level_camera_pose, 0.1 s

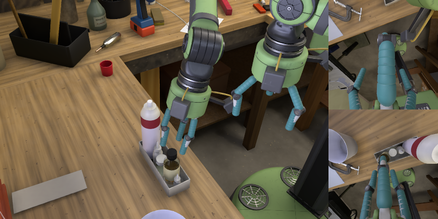R 25 541 482, -21 96 -18, -61 2 80, 41. L 196 432 463, 0 100 0, -61 0 80, 102. Camera 677, 0 68 74, 100 0 0
R506635371479596482439502580041 L549608366500600500439500580102

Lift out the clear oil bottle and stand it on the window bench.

R505640370
